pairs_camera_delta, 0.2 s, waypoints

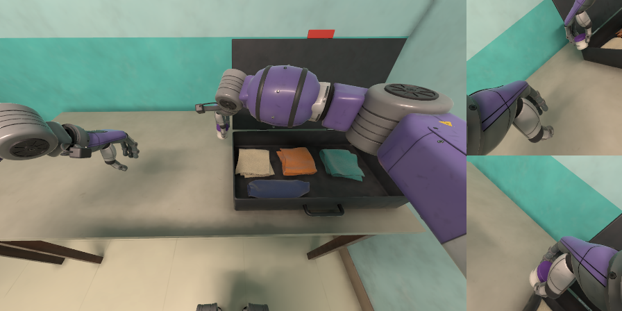R -42 -95 571, 0 66 75, -24 -73 64, 35, tips 16 21 124, 22 71 125, 4 71 126, -13 64 121. L -312 15 463, 0 66 75, -17 74 -65, 32, tips 15 -24 124, 21 -71 125, 4 -70 125, -13 -71 121. Base. Head 0 49. Camera 519, 0 -66 -75

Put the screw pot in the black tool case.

R: position x=+45 y=+11 z=-15 rotation rx=+0.0 ry=+0.3 rz=+0.4 grip=-15 thumb thumb_x=+1 thumb_y=+19 thumb_z=-5 index index_x=-1 index_y=-12 index_z=-3 middle middle_x=+1 middle_y=-8 middle_z=-2 ring ring_x=+0 ring_y=+0 ring_z=+0 | L: position x=+0 y=+0 z=+0 rotation rx=+0.0 ry=-0.1 rz=+0.0 grip=-1 thumb thumb_x=+0 thumb_y=+0 thumb_z=+0 index index_x=+0 index_y=+0 index_z=+0 middle middle_x=+0 middle_y=+0 middle_z=+0 ring ring_x=+0 ring_y=+1 ring_z=+0 | base forward=+0 left=+0 turn_left=+0.0
